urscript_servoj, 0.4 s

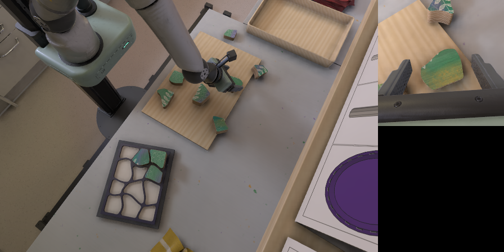R joints -5 41 5 116 104 30 31, 564 208 61, 35 60 -72, 86 -51 0, 86. Torso joints 528. Camera 673 -229 758, -20 26 -94, 85 53 -3
servoj([-0.0867, 0.7194, 0.0951, 2.0288, 1.8075, 0.5280, 0.5460])
rq_move(55)
set_torso([0.528])

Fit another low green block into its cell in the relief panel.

servoj([-0.0958, 0.7857, 0.0874, 2.0099, 1.8827, 0.5433, 0.4551])
